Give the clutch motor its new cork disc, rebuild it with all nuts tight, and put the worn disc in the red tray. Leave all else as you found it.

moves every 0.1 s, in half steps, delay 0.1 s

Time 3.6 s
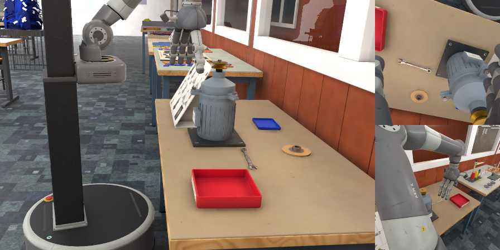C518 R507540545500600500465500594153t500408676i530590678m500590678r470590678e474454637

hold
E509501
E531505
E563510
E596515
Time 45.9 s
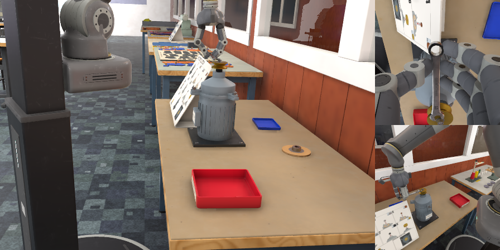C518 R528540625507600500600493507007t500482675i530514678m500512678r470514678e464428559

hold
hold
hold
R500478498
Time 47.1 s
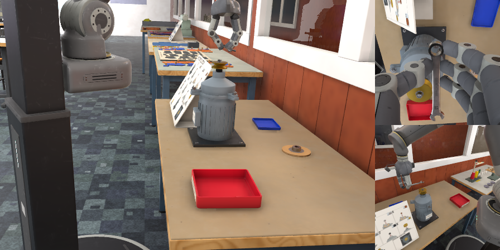C518 R543531613506600501600494506007t500482675i530514678m500512678r470514678e467426554

R562536423
R552536419502502500500
R546536416
R539536411502502500500
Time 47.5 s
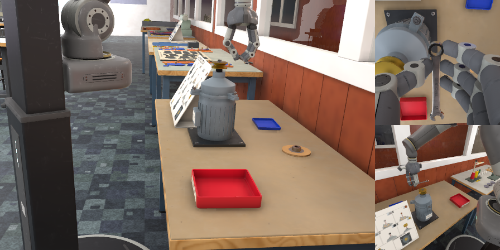C518 R557539595505600502600495505007t500482675i530514678m500512678r470514678e475428550

R531538409
R521538406502502502500
R513538405
R507542406
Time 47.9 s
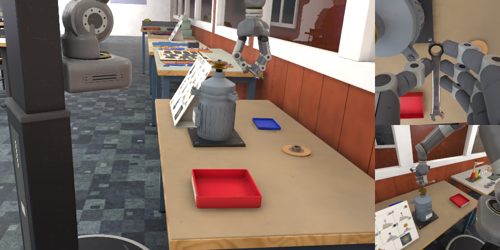C518 R563548575503600504600497504007t500482675i530514678m500512678r470514678e480428544

R500550412502502502500
R494560419
R491572427
R492582441502502500500
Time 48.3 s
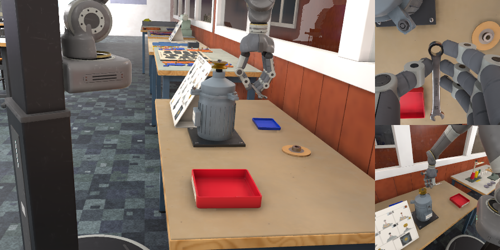C518 R563560556502600505600498503007t500482675i530514678m500512678r470514678e485429537

R492590457
R495598471500502502500
R497602488500502502500
R500602496502502500500
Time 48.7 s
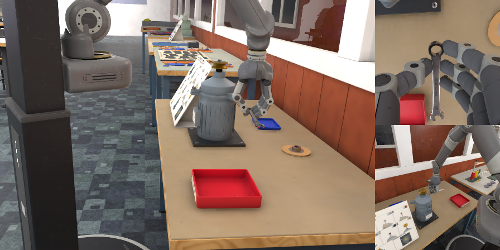C518 R561579547501600506600499502007t500482675i530514678m500512678r470514678e495436535

R500600498t500516494m500491497r500489495
R500594500502502500500
R500586500
R500566500
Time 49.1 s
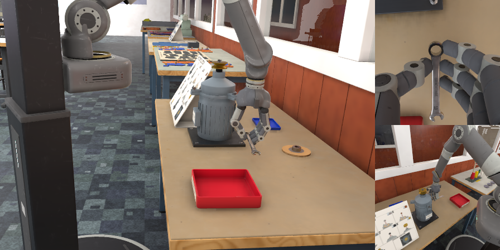C518 R561604547499600508600501500007t500482676i530514678m500512678r470514677e508449535

R500546500
R500528500
R500518500t500513495i500492497m500494498r500492497
R500508500t500504498i500497499m500498499r500497499
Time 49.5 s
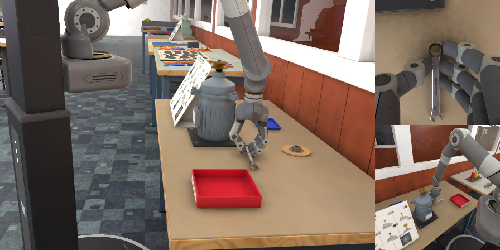C518 R561613547500600508600500500007t500481676i530513678m500512678r470513677e513458535

Rt500499500i500501500m500501500r500501500
Rt500498500i500502500m500502500r500502500
Rt500497500i500504500m500503500r500504500
Rt500496500i500504500m500504500r500504500
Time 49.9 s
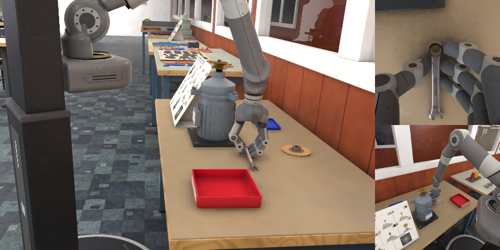C518 R561614547500600508600500500012t500479676i530515678m500514678r470515678e514458535

Rt500491500i500510500m500511500r500509500
R500500500t500494500r500508500
Rm500508500
hold
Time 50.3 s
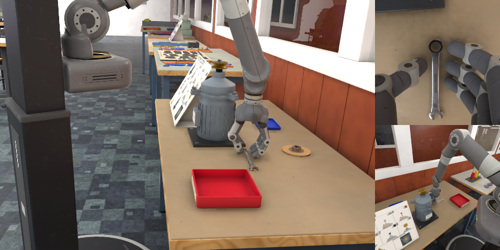C518 R561614547500600508600500500028t500472676i530524678m500523678r470523678e514458535

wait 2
Rr500501501
hold
R500500502
Rr500501500
hold
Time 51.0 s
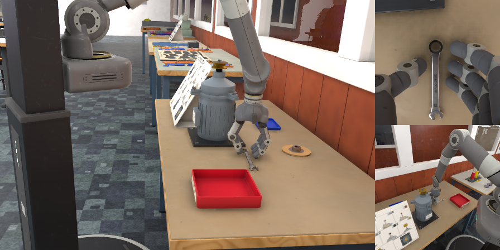C518 R561614547500600508600500500030t500472676i530526678m500525678r470525678e514458535

hold
R500476500r500501500
R500452500
R498434500500504500500
